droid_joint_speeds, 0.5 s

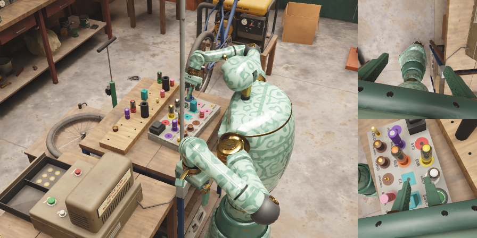R joints 103 84 -101 115 -87 73 -68, 417 -318 155, 16 53 -83, 95 -31 -1, 28. L joints 84 126 -38 131 -118 153 -163, 152 452 334, 0 -1 -100, 90 -43 0, 110. Torso joints 348. Base. Camera -83 1302 1390, 24 -73 -64, -95 -31 0

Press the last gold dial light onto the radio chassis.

[0.09, -0.43, -0.15, -0.61, -0.03, -0.31, 0.64, 0.75, 0.00, 0.00, 0.00, 0.00, 0.00, 0.00, 0.00, 0.00, 0.000, 0.000, 0.000, 0.000]
